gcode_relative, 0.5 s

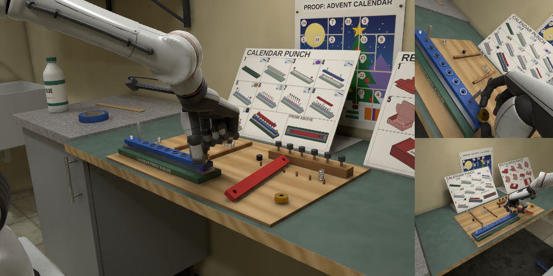R 531 -70 913, 4 1 -100, 92 39 4, 13, tips 14 41 154, 36 88 156, 9 63 98, -14 59 88, -31 58 80. Base. Camera -57 -750 1229, 63 72 -28, 74 -67 -5

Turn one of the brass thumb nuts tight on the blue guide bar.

G91 G1 X0.0 Y0.0 Z0.0 A0.0 B0.0 C0.0 S0.1
M100 (thumb) 6.8 9.3 -0.9
M100 (index) -4.2 -10.0 -2.7
